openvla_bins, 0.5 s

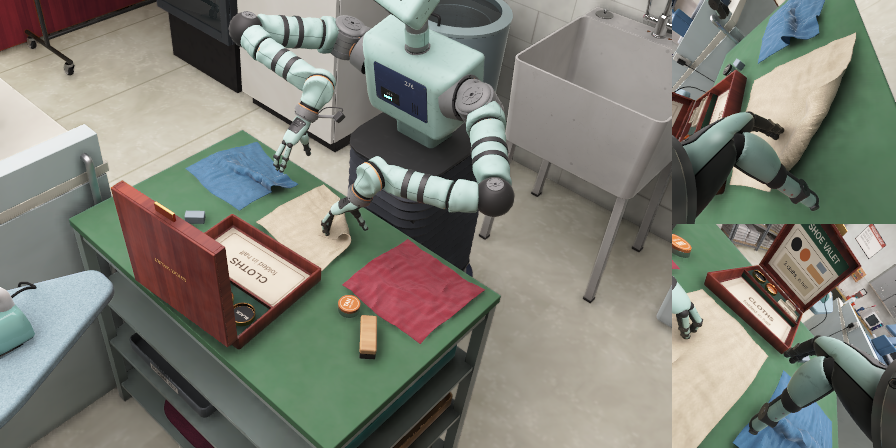R -108 -167 1907, -4 74 67, -71 46 -54, 81, tips 13 -10 103, 18 89 104, 3 90 105. L 26 12 1895, 16 75 65, 99 -7 -16, 81, tips 13 10 103, 18 -89 104, 4 -89 105. Base. Camera 2100, 4 -74 -67

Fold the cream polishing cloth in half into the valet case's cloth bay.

133 134 125 128 128 128 255 128 128 128 128 128 128 128 128 128 148 127 131 128 128 128 255 128 128 128 128 128 128 128 127 128 128 128 128
